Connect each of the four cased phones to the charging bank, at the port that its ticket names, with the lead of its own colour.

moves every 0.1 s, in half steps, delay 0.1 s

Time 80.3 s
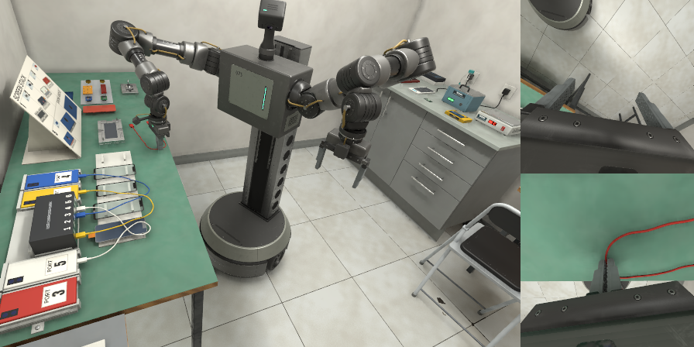C537 R419689532499600499440500580003e381588568 L576624426500600500579500439110e619548471

hold
hold
R500484502
R500464502
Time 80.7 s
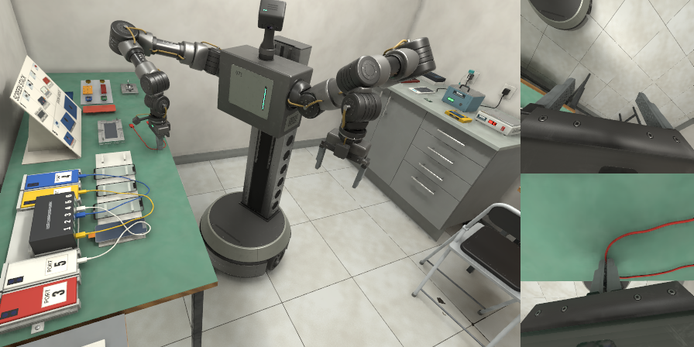C537 R419689532499600500440500580002e381588568 L576624426500600500579500439110e619548471

R498436502
R498416504
R498398506
R496388508500498500500e517418550
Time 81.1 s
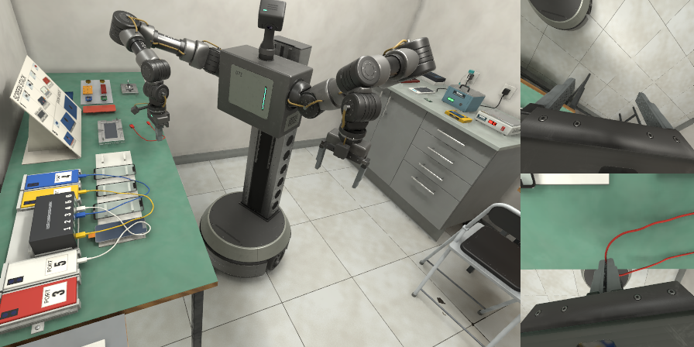C537 R419675533499600499440500580002e382580573 L576624426500600500579500439110e619548471

R494384508502494500500e521418553
R494386510502492500500e523426555
R494384508502490500500e525432553
R490386500500486500500e531434547
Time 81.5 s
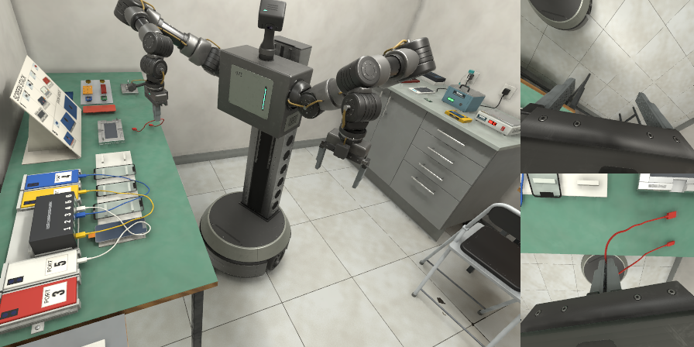C537 R418652535499600499437500578002e386565583 L576624426500600500579500439110e619548471

R486392484500480498500e543426531
R483404468502474500500e548432509
R479414447502466500500e546446483
R478426435500462500500e551450467
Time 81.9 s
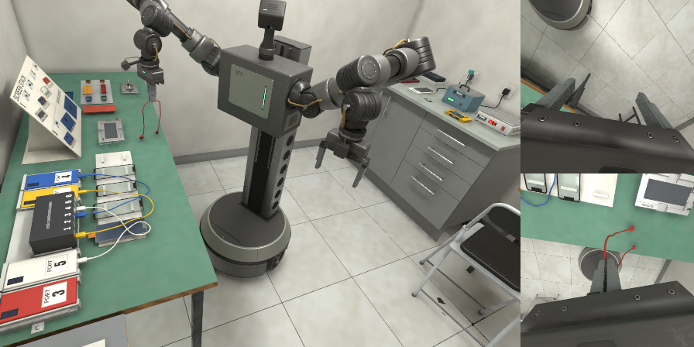C537 R415631531500600499426500567002e394551590 L576624426500600500579500439110e619548471

R478438427500458500500e557450458
R476446423498456502500e557460446
R474452417498454502500e556474435
R474456413498454502500e556482427
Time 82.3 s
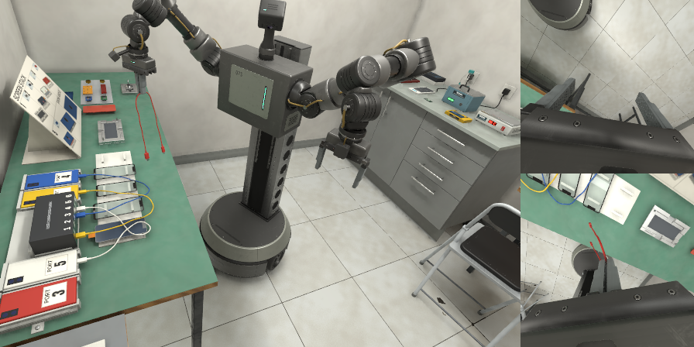C537 R410619516500600500410500543002e404542581 L576624426500600500579500439110e619548471

R474464417500456500500e556488425
R476470423500458500500e550496425
R482478439498464502500e540502437
R487484454498472502500
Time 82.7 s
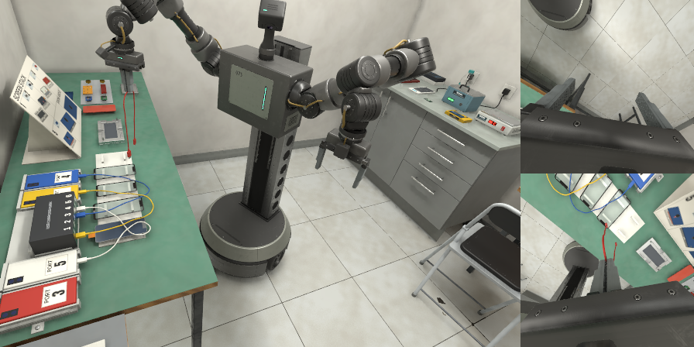C537 R405612500500600500401501514002e415539566 L576624426500600500579500439110e619548471

R491490472500482500500
R492494484500490500500
R496498492
hold
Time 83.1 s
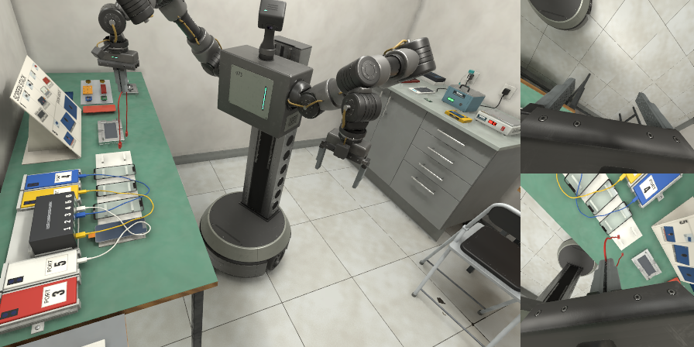C537 R403610495500600500400500503002e421540559 L576624426500600500579500439110e619548471

hold
hold
hold
hold
